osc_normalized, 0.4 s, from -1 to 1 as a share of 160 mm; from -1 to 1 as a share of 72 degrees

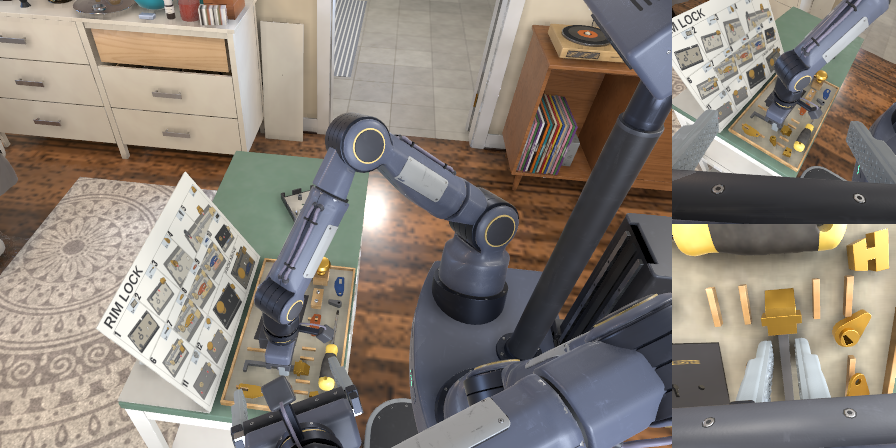R 438 43 19, 0 0 -100, 0 100 0, 18. L 369 278 391, 32 -80 -50, -89 -43 11, 110. Base. Camera 290 564 948, 7 -72 -69, -99 -12 3

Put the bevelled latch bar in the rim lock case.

[0.000, 0.000, 0.000, 0.000, 0.000, 0.000, 0.99, 0.000, 0.000, 0.000, 0.000, 0.000, 0.000, -1.00, 0.000, 0.000, 0.000]
